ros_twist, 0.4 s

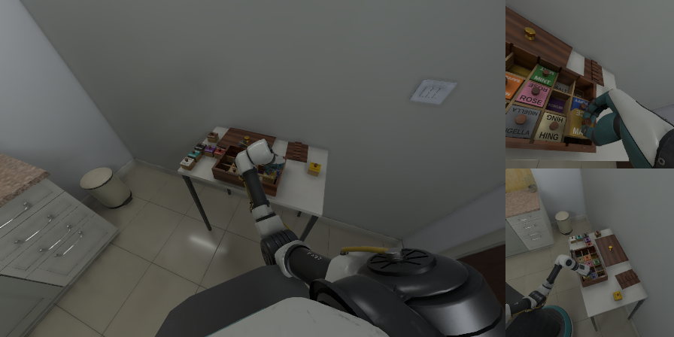R 523 -284 120, -1 1 -100, 53 -85 -2, 9, tips 15 35 124, 24 60 125, 6 58 125, -10 42 56, -22 41 51. Base. Camera 67 -31 699, 63 -23 -74, -35 -94 0

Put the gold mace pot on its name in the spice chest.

twist: {linear: {x: -0.009, y: -0.001, z: -0.003}, angular: {x: 0.00, y: 0.01, z: 0.00}}
gripper: {position: 0.000}
thumb: {thumb_x: 0.000, thumb_y: 0.000, thumb_z: 0.000}
index: {index_x: 0.000, index_y: 0.000, index_z: 0.000}
middle: {middle_x: 0.000, middle_y: 0.000, middle_z: 0.000}
ring: {ring_x: 0.000, ring_y: 0.000, ring_z: 0.000}
little: {little_x: 0.000, little_y: 0.000, little_z: 0.000}
cmd_vel: {linear: {x: 0.000, y: 0.000}, angular: {z: 0.000}}
